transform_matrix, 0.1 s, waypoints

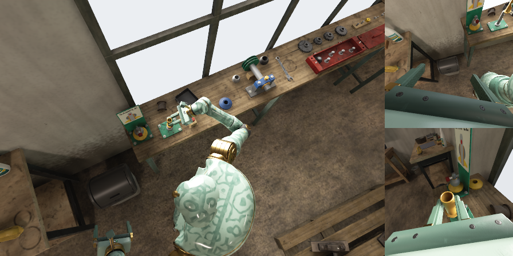R 383 -344 182, 68 55 -48, 63 -78 0, 27. L 375 223 359, 53 -40 -74, -82 -44 -35, 110. Base. Camera 142 48 1355, 9 -32 -94, -93 -38 4
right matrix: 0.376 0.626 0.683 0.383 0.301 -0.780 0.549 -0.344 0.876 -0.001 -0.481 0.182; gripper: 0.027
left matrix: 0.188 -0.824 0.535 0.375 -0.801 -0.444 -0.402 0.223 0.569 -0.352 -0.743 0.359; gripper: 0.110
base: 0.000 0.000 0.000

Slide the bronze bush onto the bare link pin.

right matrix: 0.383 0.621 0.684 0.402 0.297 -0.784 0.545 -0.362 0.874 -0.005 -0.485 0.167; gripper: 0.000
left matrix: 0.188 -0.824 0.535 0.375 -0.801 -0.444 -0.402 0.223 0.569 -0.352 -0.743 0.358
base: 0.000 0.000 0.001
